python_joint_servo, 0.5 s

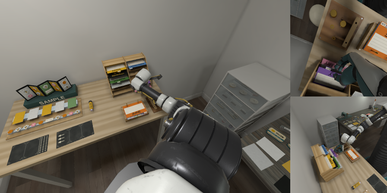R joints 9 42 79 26 -72 -138, 440 -622 75, 61 -63 -48, -33 35 -88, 13, tips 15 33 124, 24 60 125, 6 61 125, -10 40 66, -21 39 59. Torso joints 459. Base. Head -55 48. Camera 36 -71 710, 39 -54 -74, -82 -58 0
arm.servo_j([0.153, 0.738, 1.386, 0.449, -1.263, -2.417])
arm.gripper.move(0.013)
arm.move_thumb(0.015, 0.033, 0.124)
arm.move_index(0.024, 0.060, 0.125)
arm.move_middle(0.006, 0.061, 0.125)
arm.move_ring(-0.010, 0.040, 0.066)
arm.move_little(-0.021, 0.039, 0.059)
torso.move(0.459)
base.move(0.000, 0.000, 0.000)
head.move(-0.956, 0.836)

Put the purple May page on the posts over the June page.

arm.servo_j([0.298, 0.674, 1.195, 0.390, -1.212, -2.520])
arm.move_thumb(0.015, 0.032, 0.124)
arm.move_ring(-0.010, 0.040, 0.065)
arm.move_little(-0.021, 0.039, 0.060)
